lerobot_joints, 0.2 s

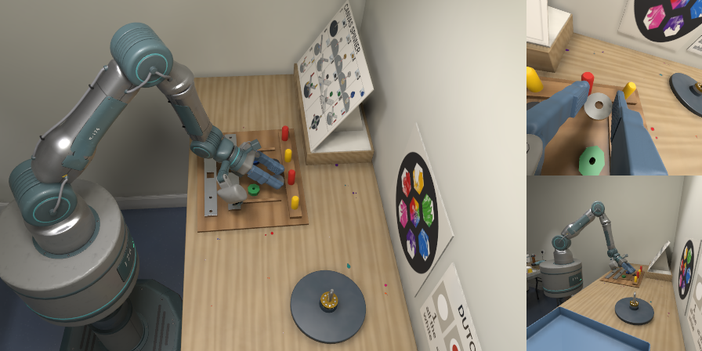R joints -33 44 124 -127 48 -17, 594 192 79, 81 -18 -56, -17 -98 7, 40. Torso joints 263. Base. Camera 547 -657 1260, 0 60 -80, 100 0 0
{"j1.pos": -33.1, "j2.pos": 43.5, "j3.pos": 123.6, "j4.pos": -126.8, "j5.pos": 47.8, "j6.pos": -17.3, "grip.pos": 45, "t1.pos": 262.7, "forward.pos": 0.0, "left.pos": 0.0, "turn_left.pos": 0.0}

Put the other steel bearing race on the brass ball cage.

{"j1.pos": -27.7, "j2.pos": 40.2, "j3.pos": 124.1, "j4.pos": -125.6, "j5.pos": 46.0, "j6.pos": -20.3, "grip.pos": 34, "t1.pos": 262.7, "forward.pos": 0.0, "left.pos": 0.0, "turn_left.pos": 0.0}
